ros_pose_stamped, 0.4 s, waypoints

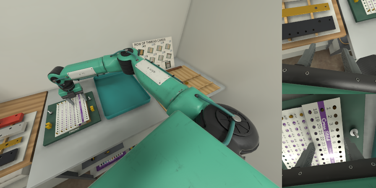R 690 18 853, 0 -1 -100, -16 -99 1, 67. L 467 434 932, 50 -35 -79, -57 -82 0, 60. Base. Head -39 46. Camera 117 -48 1346, 53 -44 -72, -63 -77 0
right_pose: {position: {x: 0.6901, y: 0.0180, z: 0.8531}, orientation: {x: 0.997, y: -0.081, z: 0.000, w: 0.003}}
right_gripper: {position: 0.0671}
left_pose: {position: {x: 0.4671, y: 0.4336, z: 0.9324}, orientation: {x: 0.903, y: -0.282, z: 0.310, w: 0.098}}
left_gripper: {position: 0.0600}
base: {forward: 0.0000, left: 0.0000, turn_left: 0.000}
head: {pan: -0.686, tilt: 0.809}

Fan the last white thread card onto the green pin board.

right_pose: {position: {x: 0.6881, y: 0.0181, z: 0.8413}, orientation: {x: 0.997, y: -0.081, z: 0.001, w: 0.002}}
right_gripper: {position: 0.0821}
left_pose: {position: {x: 0.4672, y: 0.4335, z: 0.9324}, orientation: {x: 0.903, y: -0.282, z: 0.310, w: 0.098}}
